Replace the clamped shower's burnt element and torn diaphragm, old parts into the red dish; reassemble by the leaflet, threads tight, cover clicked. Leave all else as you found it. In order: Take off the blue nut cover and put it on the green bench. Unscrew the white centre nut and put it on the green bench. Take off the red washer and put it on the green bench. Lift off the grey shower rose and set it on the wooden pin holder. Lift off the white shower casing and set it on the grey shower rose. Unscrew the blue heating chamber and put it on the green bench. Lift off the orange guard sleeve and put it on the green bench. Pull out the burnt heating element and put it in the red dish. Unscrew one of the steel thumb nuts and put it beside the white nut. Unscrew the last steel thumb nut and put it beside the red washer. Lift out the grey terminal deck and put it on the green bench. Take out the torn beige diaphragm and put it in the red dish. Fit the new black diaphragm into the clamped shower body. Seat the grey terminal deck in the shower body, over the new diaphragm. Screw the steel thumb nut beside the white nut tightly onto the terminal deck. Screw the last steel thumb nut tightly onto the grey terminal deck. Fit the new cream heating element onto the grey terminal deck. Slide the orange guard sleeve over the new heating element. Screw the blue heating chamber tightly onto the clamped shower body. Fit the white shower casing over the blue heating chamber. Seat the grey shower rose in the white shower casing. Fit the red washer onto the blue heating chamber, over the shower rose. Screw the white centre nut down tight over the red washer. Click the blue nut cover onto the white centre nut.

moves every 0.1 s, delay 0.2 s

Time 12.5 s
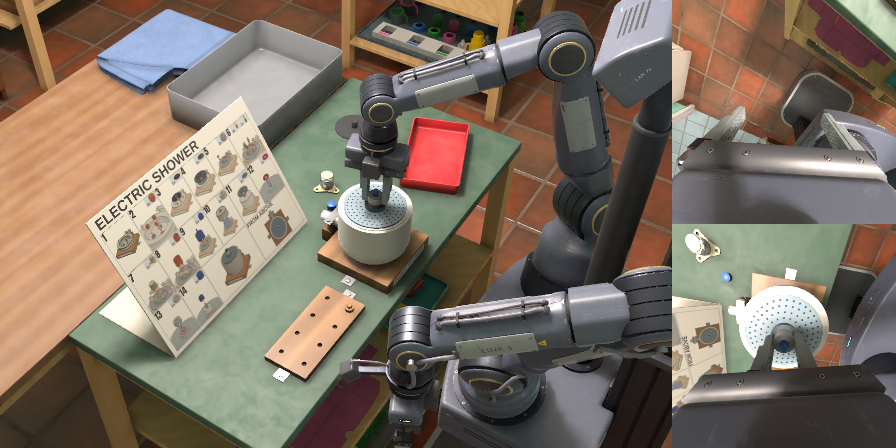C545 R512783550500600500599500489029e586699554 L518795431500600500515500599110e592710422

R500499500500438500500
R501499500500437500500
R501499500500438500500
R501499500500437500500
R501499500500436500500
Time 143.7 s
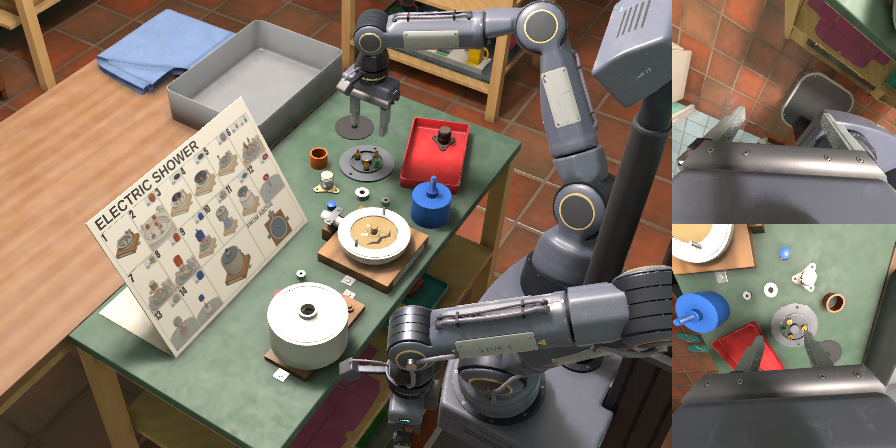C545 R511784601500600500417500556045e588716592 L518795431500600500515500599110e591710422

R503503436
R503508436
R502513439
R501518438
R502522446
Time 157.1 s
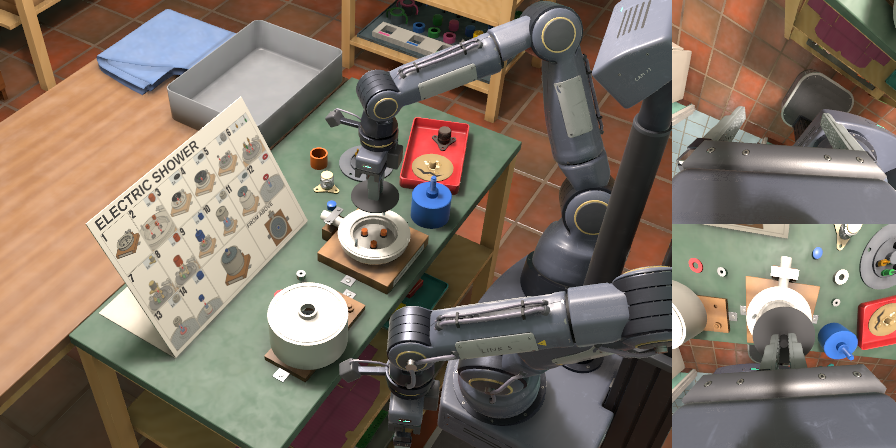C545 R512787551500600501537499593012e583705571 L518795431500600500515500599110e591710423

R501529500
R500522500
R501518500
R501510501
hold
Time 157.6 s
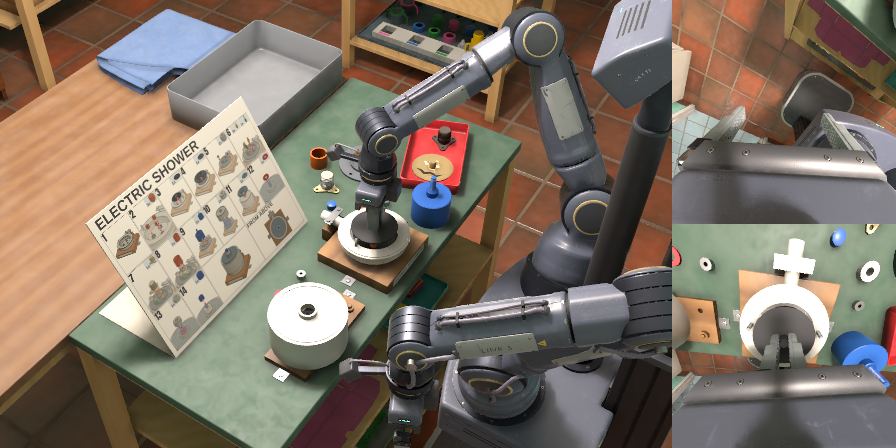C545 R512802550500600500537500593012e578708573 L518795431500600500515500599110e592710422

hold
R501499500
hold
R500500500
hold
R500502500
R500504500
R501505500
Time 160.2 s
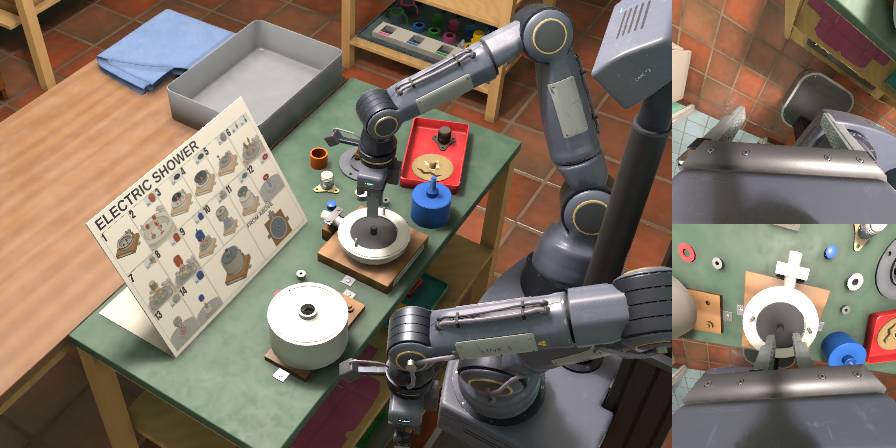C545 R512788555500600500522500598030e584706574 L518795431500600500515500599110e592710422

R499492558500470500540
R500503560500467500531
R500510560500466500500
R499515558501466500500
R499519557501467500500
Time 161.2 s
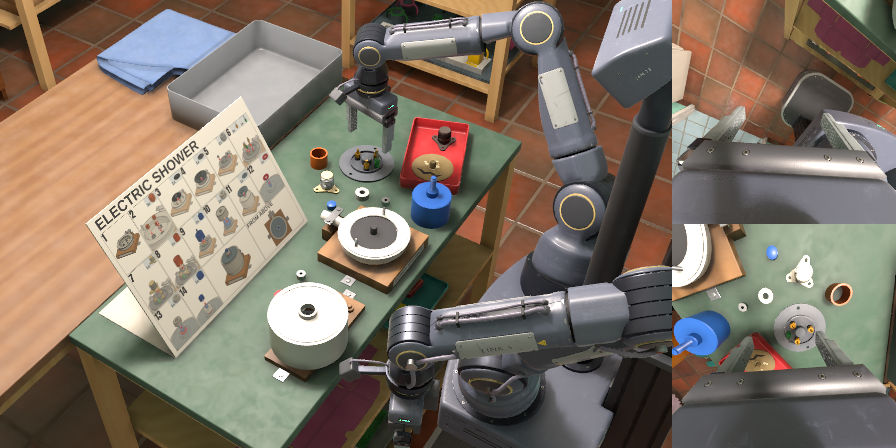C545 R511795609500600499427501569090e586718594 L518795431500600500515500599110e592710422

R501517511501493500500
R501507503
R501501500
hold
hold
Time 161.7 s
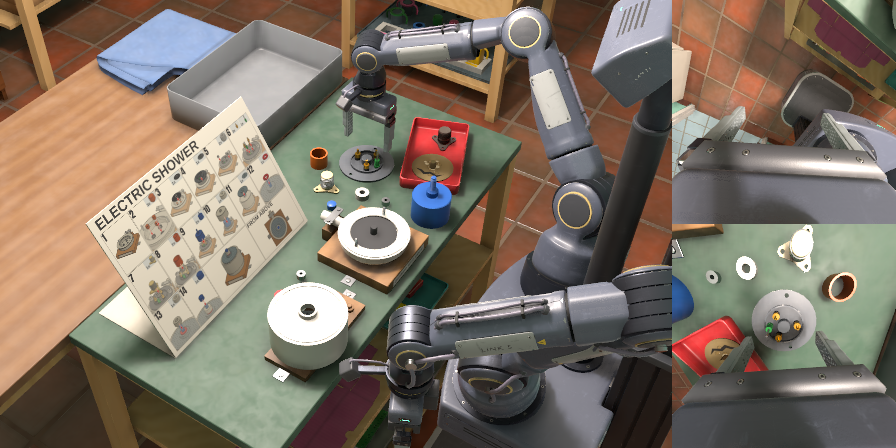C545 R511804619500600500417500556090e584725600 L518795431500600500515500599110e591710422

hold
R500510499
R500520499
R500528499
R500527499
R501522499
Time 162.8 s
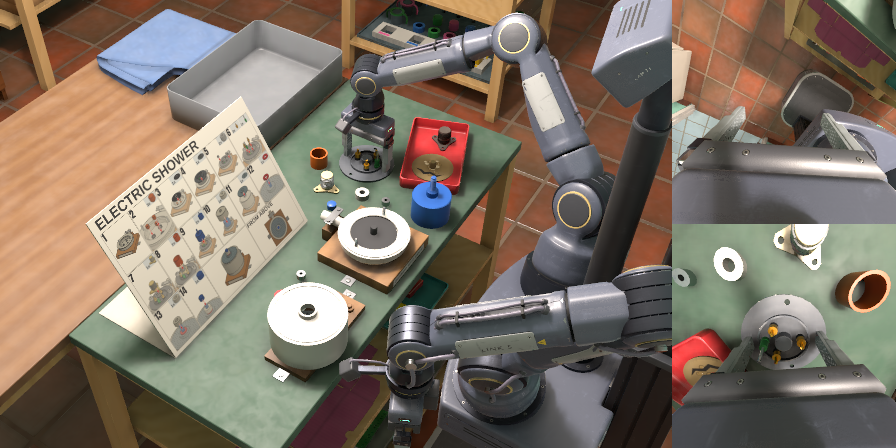C545 R511819618500600500417500556090e581730603 L518795431500600500515500599110e591710423

hold
R501499499500500500500
hold
hold
hold
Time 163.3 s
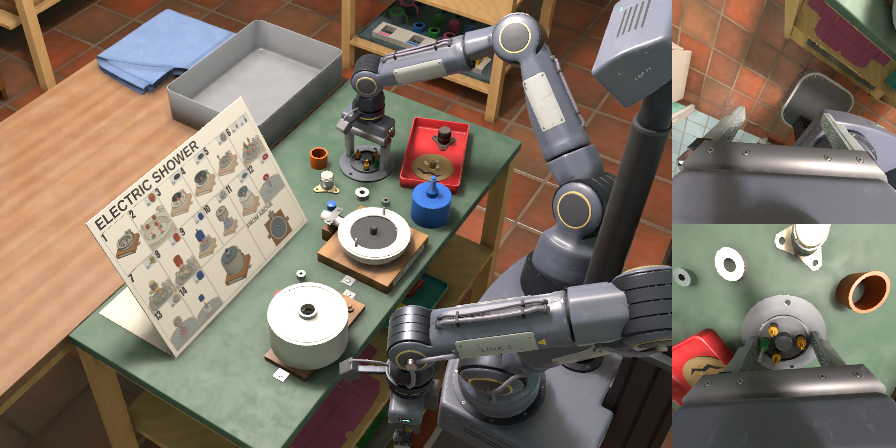C545 R511819618500600500417500556074e581730603 L518795431500600500515500599110e591710422

hold
R501499500500500500492
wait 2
R501488496
R501475489
R501465473
R502463458
R502465446
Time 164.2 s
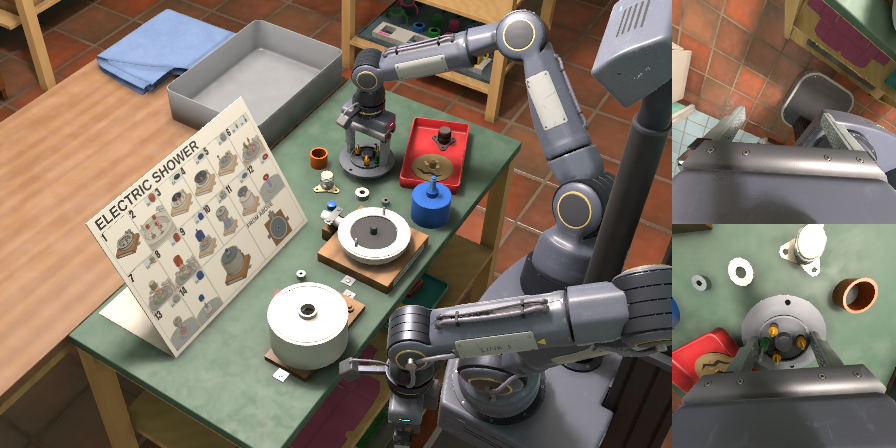C545 R511812615500600500417500556074e582727601 L518795432500600500515500599110e591710423

R502470441
R502474438
R503477437e502486483
R503480435
R503483436
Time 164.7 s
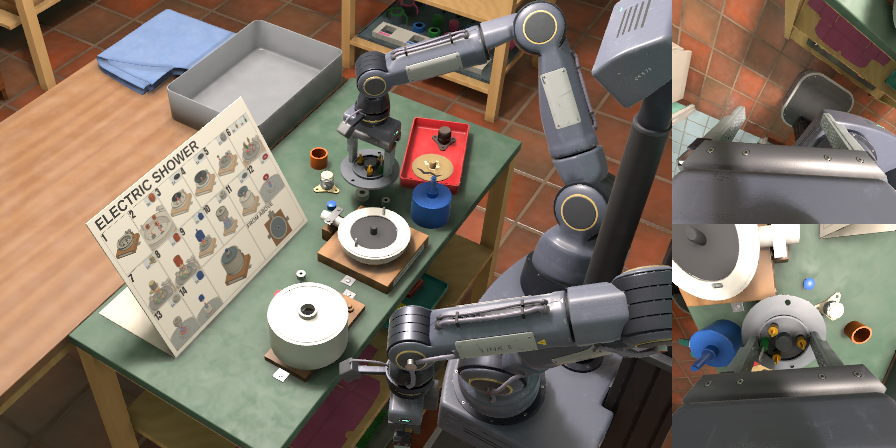C545 R511796583500600501417500556074e586714589 L518795431500600500515500599110e591710423

R502487437499499500500
R502492440
R502503455
R502512473
R501517489
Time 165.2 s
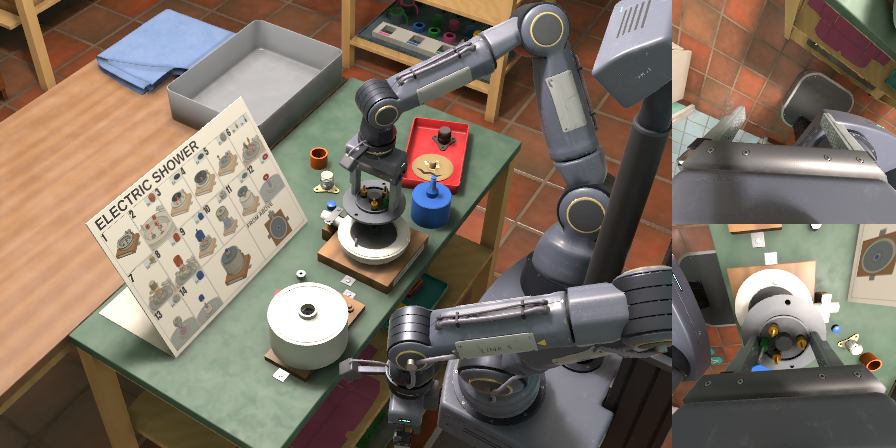C545 R512791553500600500416500555074e582710580 L518795431500600500515500599110e591710423

R501517496
R501511500
hold
hold
hold
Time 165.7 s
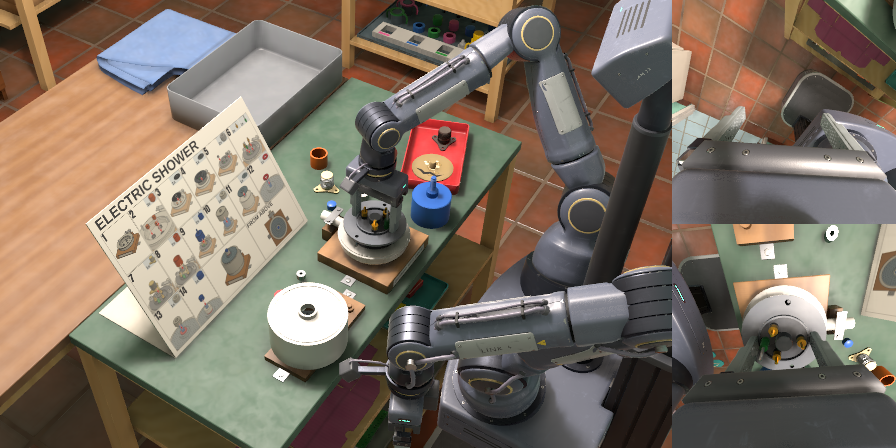C545 R512798550500600500416500555074e579711580 L518795431500600500515500599110e591710423

hold
R500500500
R500502500
R500503500
R501504500
R501505500
R501505500
R501504500
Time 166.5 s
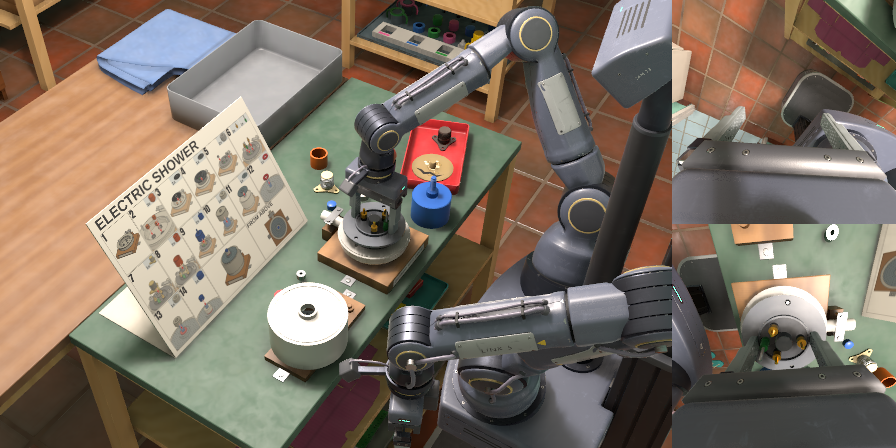C545 R512800550500600500416500555074e578712580 L518795431500600500515500599110e591710422

R501504500
R501504501
R501504501
R501504500
R501503500
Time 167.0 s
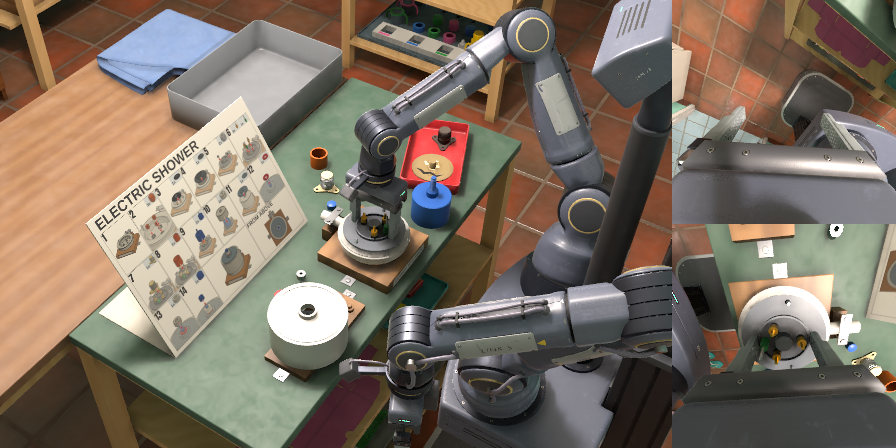C545 R512802550500600500416500555074e577713581 L518795431500600500515500599110e591710422

hold
R501500500
hold
hold
R501500500500500500511
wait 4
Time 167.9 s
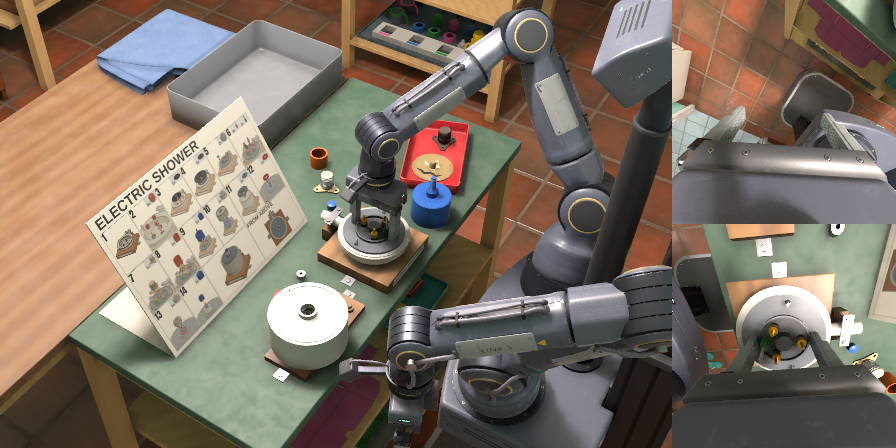C545 R512804550500600500416500555074e576713581 L518795431500600500515500599110e591710423

hold
R500494500
R501485500
R501476499
R501471500
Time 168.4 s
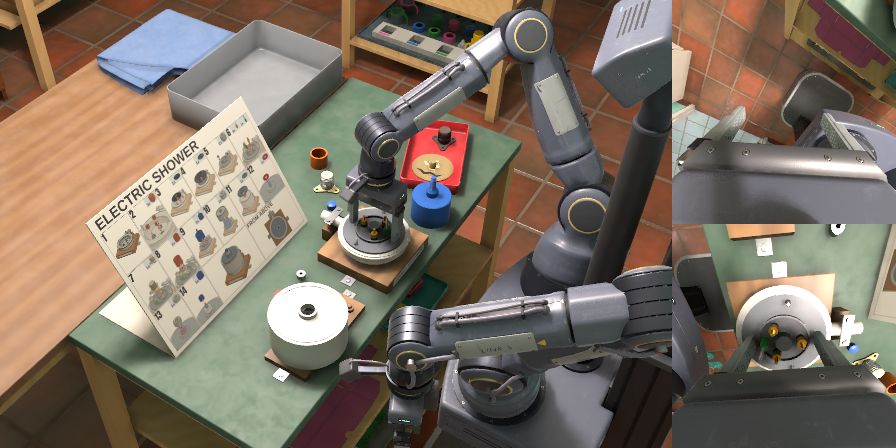C545 R512803550500600500416500555085e577713581 L518795431500600500515500599110e591710423

R501467500
R500464500
R502470507500501500460
R505486520500502500460
R509501535500504500460
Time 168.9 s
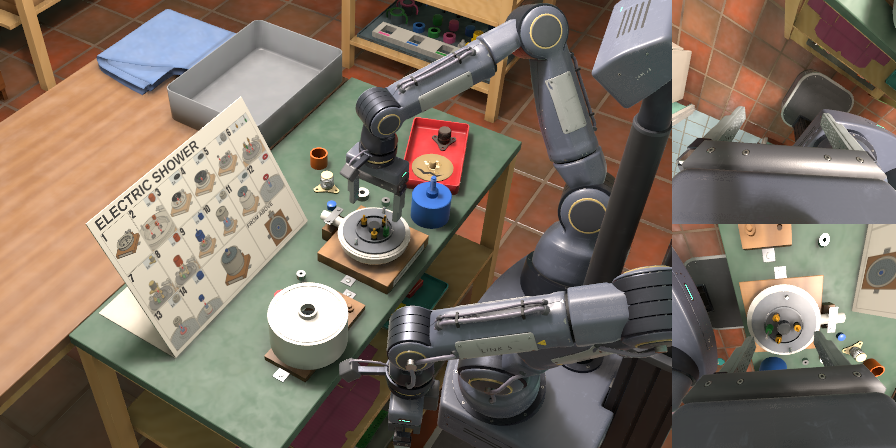C545 R512786550500600500416500555085e583709579 L518795431500600500515500599110e591710423

R512512548500506500500
R512519553500506500460
R512523553500507500460
R511525546501506500500e509507515
R509524536501505500500
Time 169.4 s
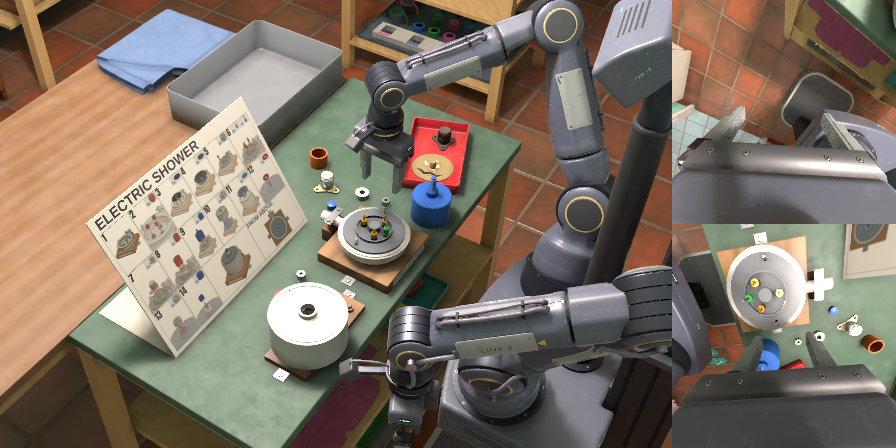C545 R516789569500600500421500561055e590709583 L518795431500600500515500599110e591710422

R506524523500503500500
R503526512
R502527504
R501524500
R501518500
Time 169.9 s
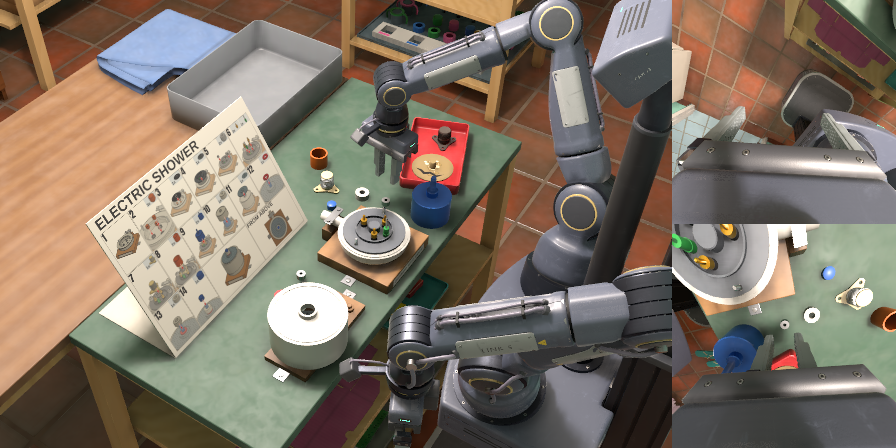C545 R520803585500600500426500567029e591713590 L518795431500600500515500599110e592710422

R500507500500501500500
hold
hold
hold
R501506500
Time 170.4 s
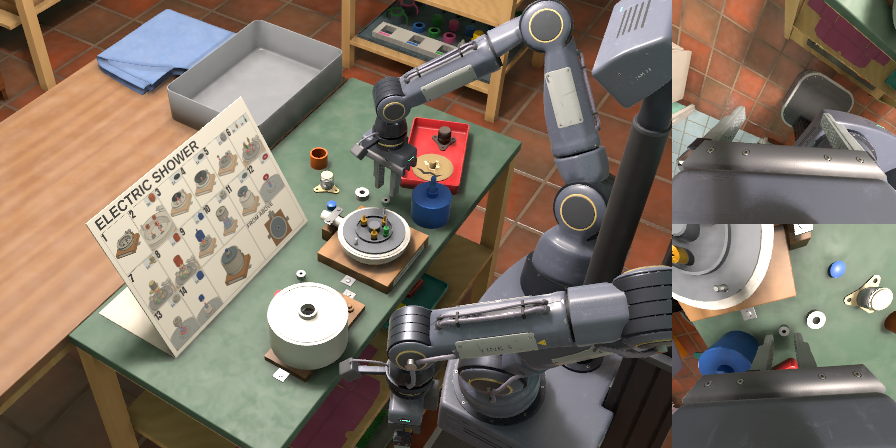C545 R520810585500600500426500567029e589714591 L518795431500600500515500599110e592710422

R501513500
R501517500
R500516500
R500514500
R501509500
R501505499
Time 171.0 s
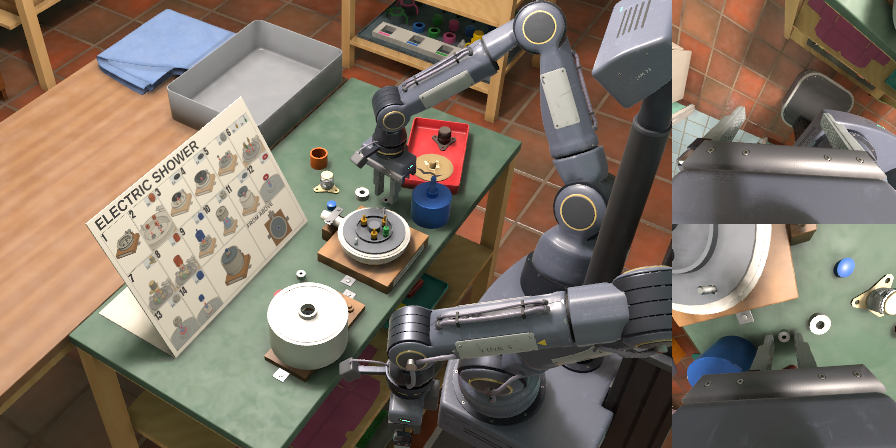C545 R520817585500600500426500567029e586717592 L518795431500600500515500599110e592710422

hold
hold
R501499500501500500471
hold
hold
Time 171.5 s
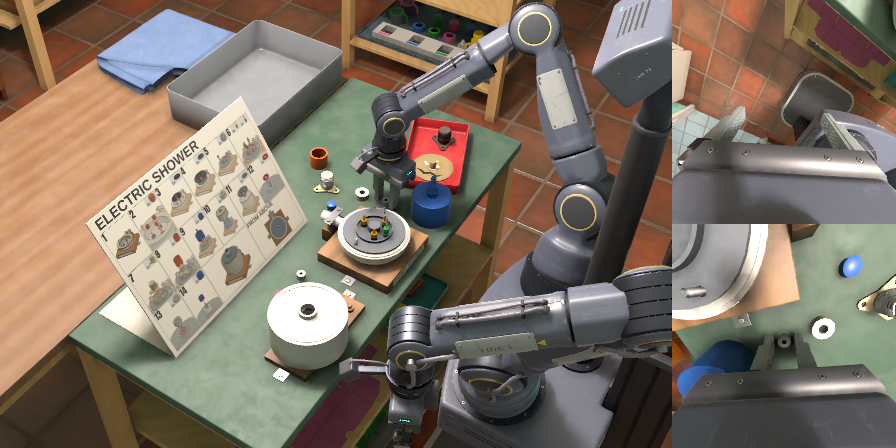C545 R520819585500600500426500567029e585717593 L518795431500600500515500599110e592710422

hold
hold
hold
hold
hold
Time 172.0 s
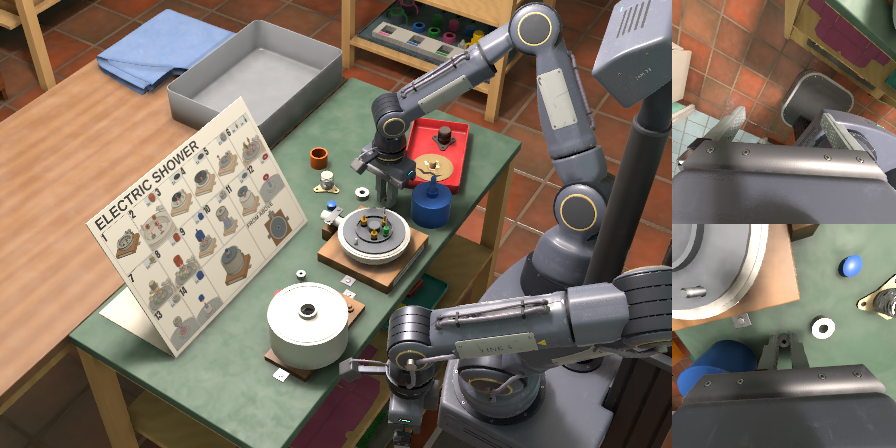C545 R520819585500600501426500567016e585717592 L518795431500600500515500599110e591710423

R499488497500494500500
R498475493500485500500
R495461485500470500500
R492454477500457500500
R490453472500449500500
R490456471500446500500
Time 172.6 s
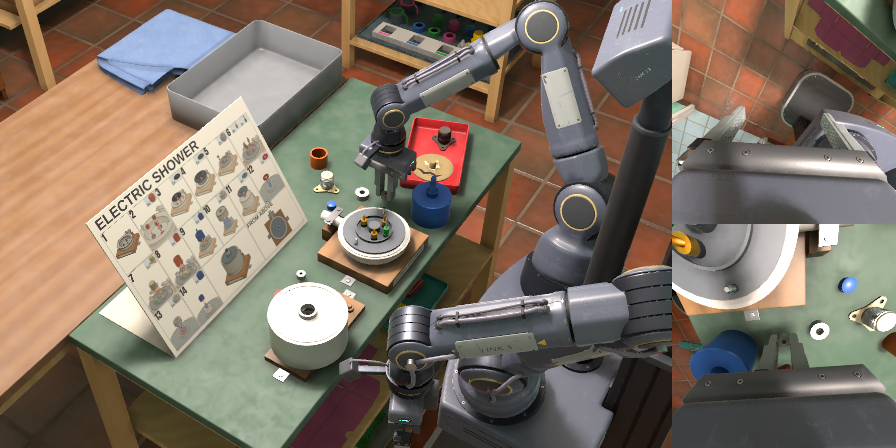C545 R519810582500600501413500549016e588715591 L518795431500600500515500599110e591710422

R490460471500444500500e495503501
R490462471500443500500
R490465470500443499500
R489467468500443499500
R488471466500444500500
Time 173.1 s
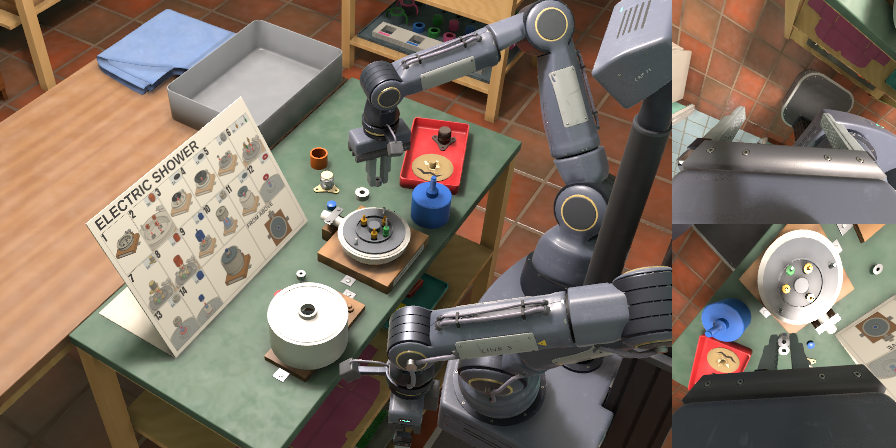C545 R513785566500600500415500447016e585715590 L518795431500600500515500599110e592710423

R487476464500444500500
R486488462500446500500
R486504462500449500500
R490527470500450500500
R494544480499451500500e473531511
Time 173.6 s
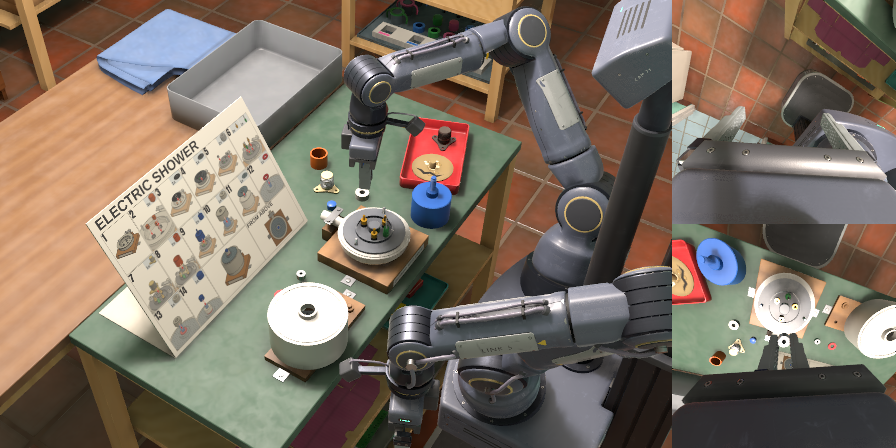C545 R505774548500600501498501400016e571720586 L518795431500600500515500599110e592710422

R498546491499462500500e472549524
R499540497499474500500e468569529
R500528500500488501500e478556521
R501520501
R501509500
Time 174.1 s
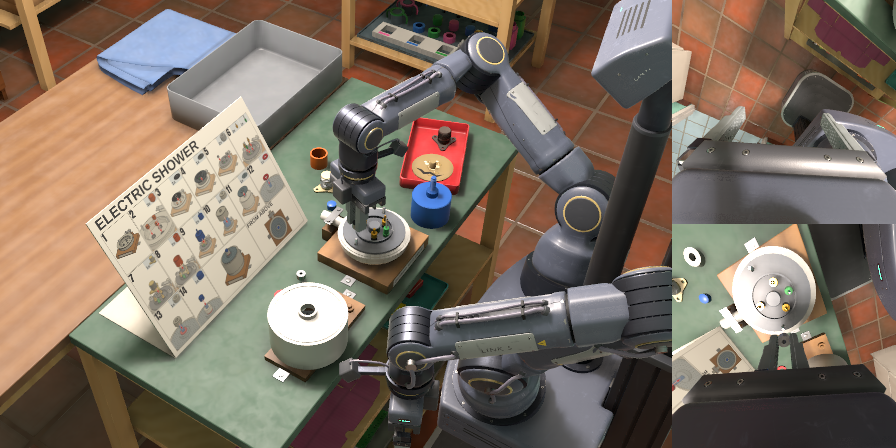C545 R502794540500600500561500421016e557745596 L518795431500600500515500599110e592710422

R501503500500500500500
R501500500
hold
hold
R501500500
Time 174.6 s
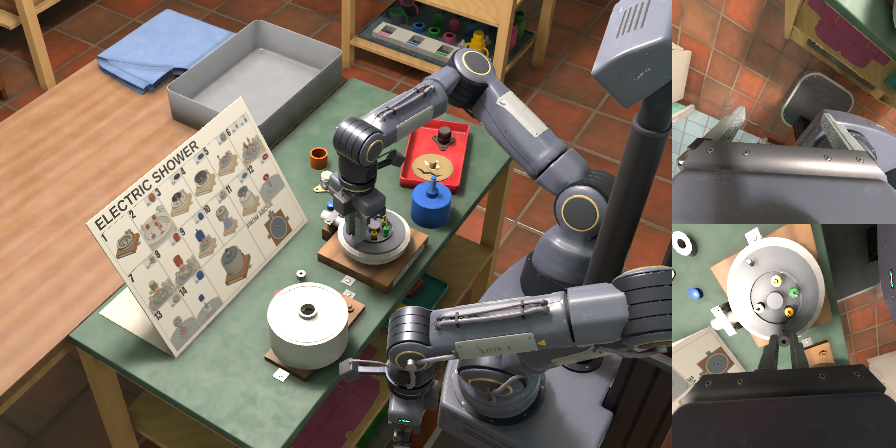C545 R502798540500600500562500421016e557747596 L518795431500600500515500599110e591710422

hold
R501501500
R501501500
R501501501
R501501500
R501502500
hold
R501503500
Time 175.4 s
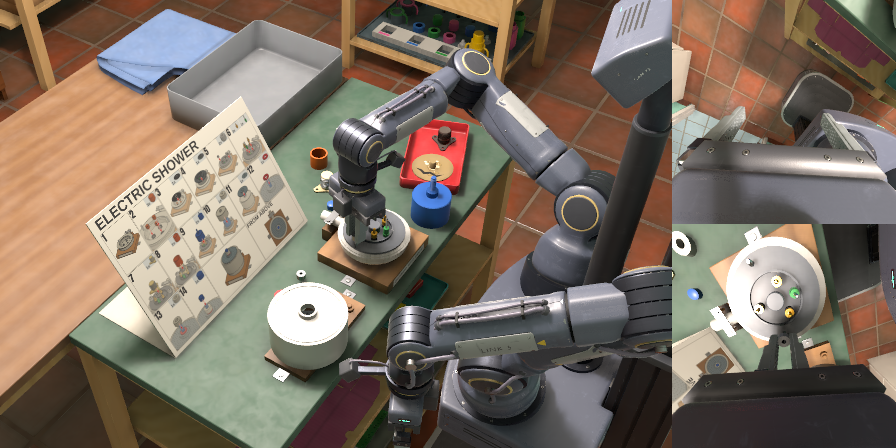C545 R502799541500600500562500421016e557747596 L518795431500600500515500599110e591710422

R502504500
R502505500
R501504500
hold
R501499500
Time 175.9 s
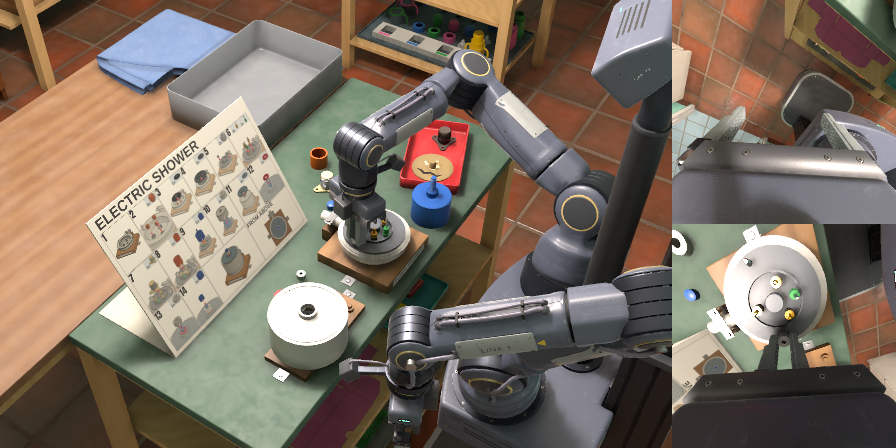C545 R503801540500600500562500421016e557748597 L518795431500600500515500599110e591710422

hold
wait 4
R501499500500504500500
R501499500500525500500
R501499500500547500500
R501499500500560500500e504486496
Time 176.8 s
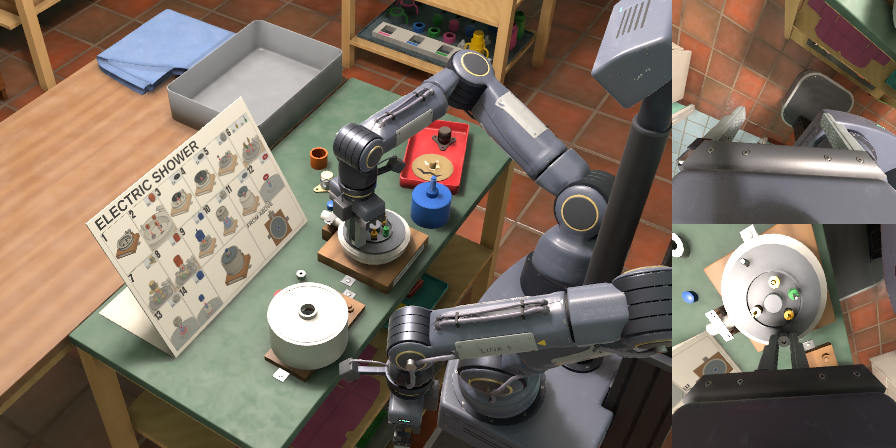C545 R503802541500600500551500414016e557747597 L518795431500600500515500599110e591710422

R501499500500563500500
R501499500500563500500
R501499499500563500500e505485494
R501499499500562500500
R501499499500563500500
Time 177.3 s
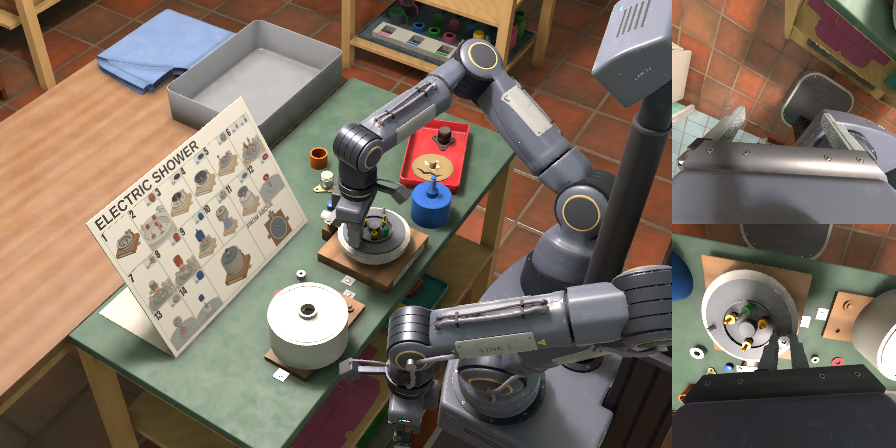C545 R503802541500600500456500410016e559740594 L518795431500600500515500599110e591710423

R501500499500563501500e506484492
R501500499500563501500
R501500499500562500500
R501500499500562500500e505486490
R501500499500561501500
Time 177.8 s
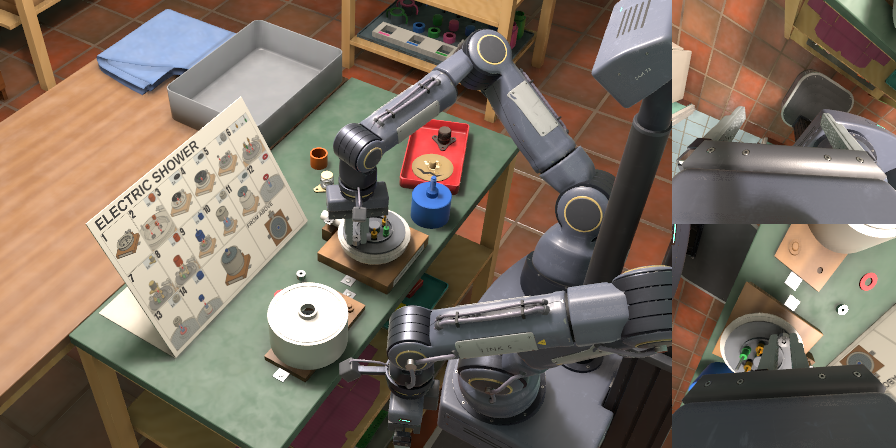C545 R503802541500600501400500502016e562732590 L518795431500600500515500599110e591710423

R500500499500563501500
R500500499500563501500e504486489
R500500499500562501500
R500500499500562501500
R500500499500562501500
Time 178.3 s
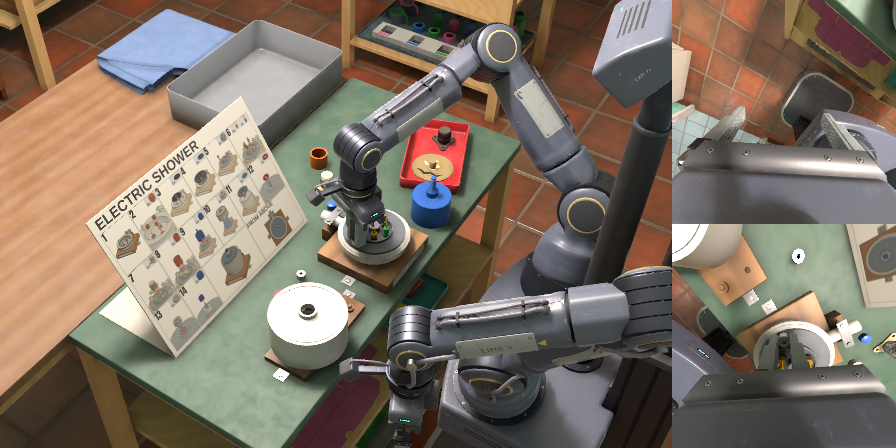C545 R503802541500600501468500595016e565723583 L518795431500600500515500599110e591710423

R500500499500563501500e505488487
R500500499500563501500
R500500500500562501500
R500500500500563501500
R500500500500562501500e504490486
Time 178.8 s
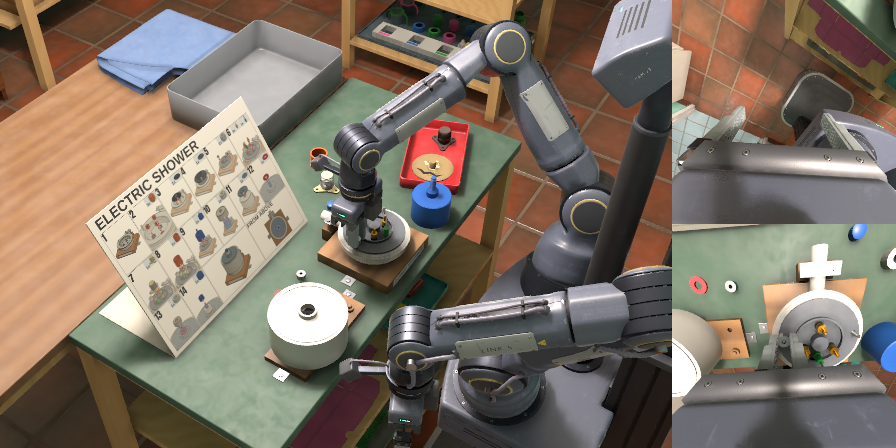C545 R503802541500600500572499570016e567716575 L518795431500600500515500599110e591710423

R500500500500563501500
R501500500500562501500
R501500500500562501500
R501500500500562501500e503493485
R501500500500558500511
